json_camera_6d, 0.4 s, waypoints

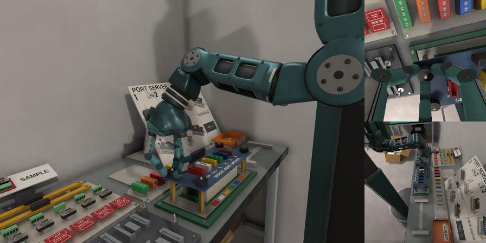R -24 113 547, 4 98 21, 98 -8 18, 20, tips 0 -19 152, 16 10 152, -15 8 151. Base. Camera 320, -3 -98 -22
{"arm": {"position": [-0.024, 0.113, 0.547], "rotation": [-0.193, -0.203, 0.960, 0.981, -0.078, 0.180], "gripper": 0.020, "thumb": [0.000, -0.019, 0.152], "index": [0.016, 0.010, 0.152], "middle": [-0.015, 0.008, 0.151]}, "base": [0.000, 0.000, 0.000]}

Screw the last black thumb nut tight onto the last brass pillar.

{"arm": {"position": [-0.024, 0.113, 0.549], "rotation": [-0.001, -0.220, 0.976, 1.000, -0.029, -0.005], "gripper": 0.005, "thumb": [0.000, -0.002, 0.143], "index": [-0.006, -0.003, 0.138], "middle": [0.007, -0.004, 0.137]}, "base": [0.000, 0.000, 0.000]}
